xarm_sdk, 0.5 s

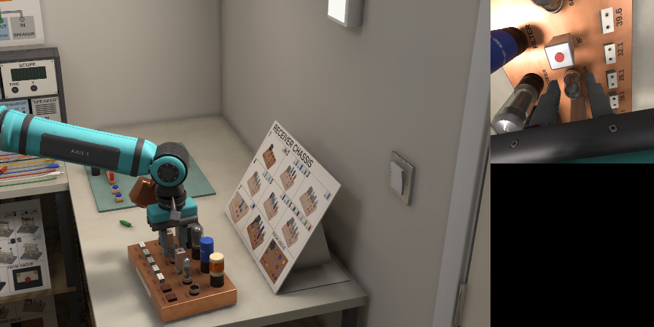R 125 -572 78, 0 0 -100, -49 87 0, 33. Base. Camera -1236 -869 948, 90 8 -42, 9 -100 0
arm.set_servo_cartesian([124.7, -571.6, 77.6, 180.0, -0.1, -150.6])
arm.set_gripper_position(259)
base.move(0.0, 0.0, 0.0)

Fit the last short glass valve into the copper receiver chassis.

arm.set_servo_cartesian([161.8, -552.1, 103.1, 179.9, -0.1, -150.9])
